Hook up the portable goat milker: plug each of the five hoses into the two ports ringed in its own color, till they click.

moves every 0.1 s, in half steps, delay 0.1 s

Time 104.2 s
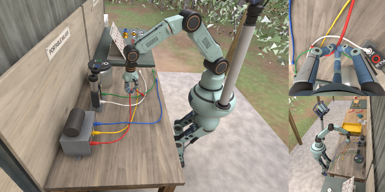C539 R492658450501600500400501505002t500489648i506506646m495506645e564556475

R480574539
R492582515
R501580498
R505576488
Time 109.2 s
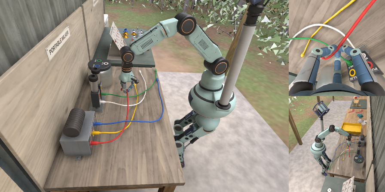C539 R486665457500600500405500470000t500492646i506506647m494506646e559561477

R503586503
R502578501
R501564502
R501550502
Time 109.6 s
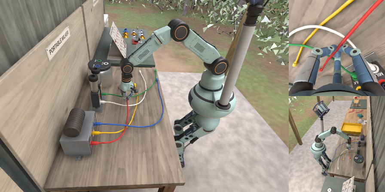C539 R486684459501600500405501470000t500492646i505506647m494506646e552569476

R500528500
hold
hold
hold
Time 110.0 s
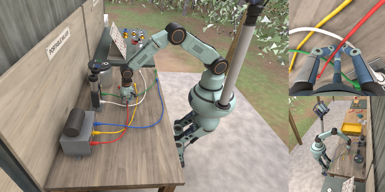C539 R486691459500600500405500470000t500493646i505506647m494506646e550573476

hold
Rt500510494i487490490m512491491
Rt500495499i502499497m497499498
Rt500478501i519508500m481509501
Rt500473501i526512500m475512501
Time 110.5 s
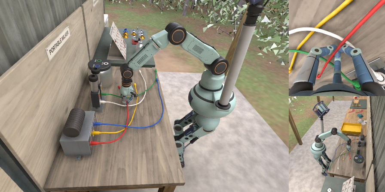C539 R486691459500600500405500470003t500489646i506506645m494506645e550573476

Rt500477501i524512502m477512502
Rt500489500i518510500m487507500
Ri512507500
Ri509505500m499501500
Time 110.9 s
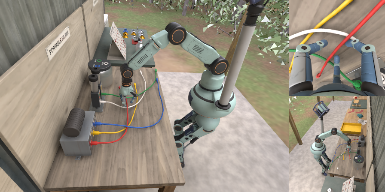C539 R486691459500600500405500470055t500464647i531517646m469518647e550573476

R502496499
R507486502i503502500
R509472504i501502500
R511460501i500501500
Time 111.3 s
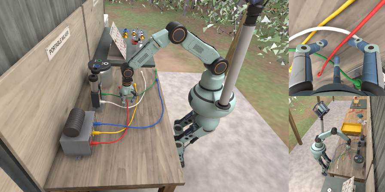C539 R486689459500600500405500470060t500464647i536520646m469518647e551572476

R508464500i497499501
R504482501i496497501
Ri496497500
R498500501i497498500
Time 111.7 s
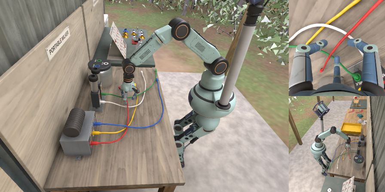C539 R488683460500600500405500470058t500464647i534520647m469518647e554567476

hold
R499488502t500513500i490494500m510494500
R496464509i490494500
R488454524504492501500t500512500i489494500m511493500
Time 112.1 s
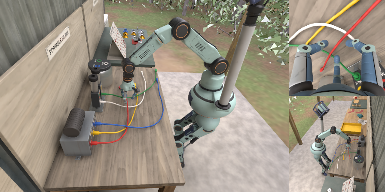C539 R487681460500600500405500470046t500470647i528516647m473516647e554567477

R479460543513476503500i495497500m505497500
R475472553521460502500t500501500m501499500
R476484548527448501500t500505498i495497498m505497498
R480494541531442498500t500501500i498499500m501499500
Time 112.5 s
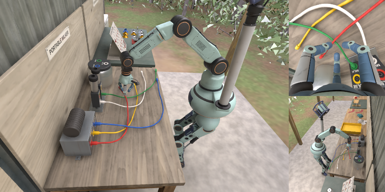C539 R483673470497599511413503450030t500478647i521512647m480512647e556564479

R481500536534440495500
R482502538535442492500
R480502539537442490500
R482504538537444485500
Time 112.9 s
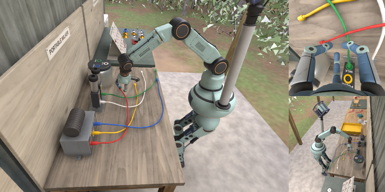C539 R478672479492594533443523421027t500479647i519511647m481511647e554566476

R482506538537446484500
R484514538536446482500
R487522535538446479500
R489530528539448475500
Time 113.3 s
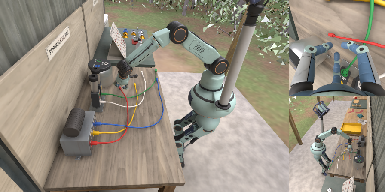C539 R474674488486583553484551416027t500479647i519511647m481511647e552571474

R490536525536452473500
R492542523530462479500
R494546522518480489500
R497538518507492494500
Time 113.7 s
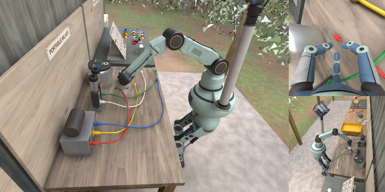C539 R472682494480572567519570431027t500479647i519511647m481511647e548579471

R496520509
hold
hold
hold
R501500502
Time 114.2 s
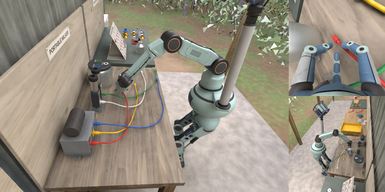C539 R471686495480571567521570432027t500479647i519511647m481511647e546583472

hold
hold
hold
R498508515500502500500
R493514529
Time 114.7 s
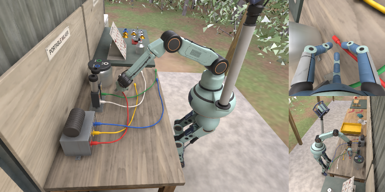C539 R471686496480571567521570432027t500479647i519511647m481511647e546583472

R491518534500502500500
R490518530500504500500
R492522525
R496524522
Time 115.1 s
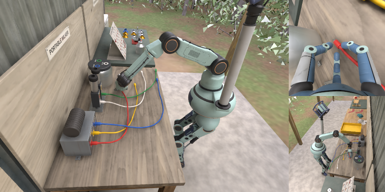C539 R469689502481571568520570432027t500479647i519511647m481511647e544587475

R496522514
R498516507
R501510502
hold
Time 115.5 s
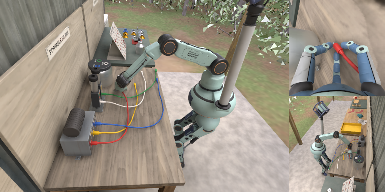C539 R468694505481571568519570432026t500479647i519509646m482509646e542590476

Rm500503501
Ri500503501m500504501
Rt500506500i496501501m504501501
R501510502i496500501m504500501
R501516502t500506500i496500501m505500501
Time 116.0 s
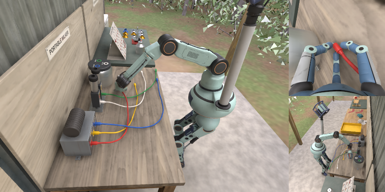C539 R469694505481571568519570432024t500480647i518508646m482508646e542590476

Rt500501499i500502500m505500500
R501510504t500505498i497502499m503502499
R501500504t500509496i492500497m507500497
R501486502t500514494i487497494m511498494
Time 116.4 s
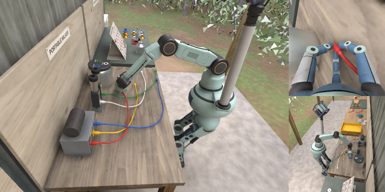C539 R469694505481571568519571432018t500481648i516505646m486504646e542591476

R501472502i486494493m513494493
R500462500t500509496i486492493m514493493
R500474500m514492492
R500492500
